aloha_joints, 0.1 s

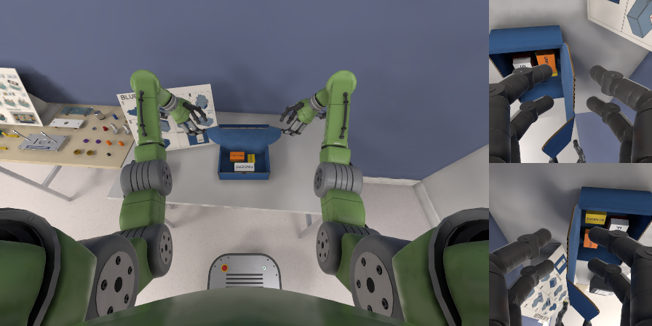R joints 11 22 46 44 80 -133 -134, 643 -178 223, 15 47 -87, -99 0 -17, 36, tips 18 -26 147, 18 26 147, -18 26 147, -18 -26 147. L joints 11 21 54 34 77 -129 -139, 643 185 224, 15 -47 -87, 99 0 17, 35, tips 19 26 147, 18 -26 147, -18 -26 147, -18 26 147. Torso joints 761. Base. Head 0 58. Camera 104 0 793, 53 0 -85, 0 -100 0
[0.199, 0.362, 0.943, 0.591, 1.337, -2.252, -2.427, 0.28, 0.019, 0.026, 0.147, 0.018, -0.026, 0.147, -0.018, -0.026, 0.147, -0.018, 0.026, 0.147, 0.187, 0.392, 0.800, 0.761, 1.393, -2.325, -2.339, 0.28, 0.018, -0.026, 0.147, 0.018, 0.026, 0.147, -0.018, 0.026, 0.147, -0.018, -0.026, 0.147, 0.761, 0.000, 0.000, 0.000, 0.000, 1.012]

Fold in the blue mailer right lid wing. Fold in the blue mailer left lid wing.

[0.198, 0.353, 0.940, 0.603, 1.332, -2.243, -2.439, 0.26, 0.019, 0.023, 0.147, 0.018, -0.023, 0.147, -0.018, -0.023, 0.147, -0.018, 0.023, 0.147, 0.185, 0.384, 0.796, 0.772, 1.385, -2.315, -2.347, 0.27, 0.018, -0.023, 0.147, 0.018, 0.023, 0.147, -0.018, 0.023, 0.147, -0.018, -0.023, 0.147, 0.761, 0.000, 0.000, 0.000, -0.002, 1.011]
